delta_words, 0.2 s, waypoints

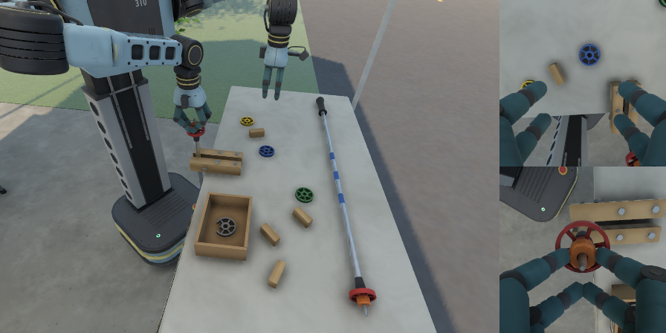R -144 468 656, 0 100 0, 99 0 -13, 20, tips 18 -18 131, 19 18 131, -19 6 126, -19 -5 126. L 94 390 772, 0 100 0, -17 0 -99, 67, tips 19 41 131, 19 -42 131, -19 -41 131, -19 41 131. Base. Camera 1399, 4 69 72, 100 -6 0

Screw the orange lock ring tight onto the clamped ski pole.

R left 9 away 5 cw 33 close 15t500528485i500462476m500477483r500524482 L right 0 tipaway 0 open 1t500500500i500499500m500500500r500502500 B500500500
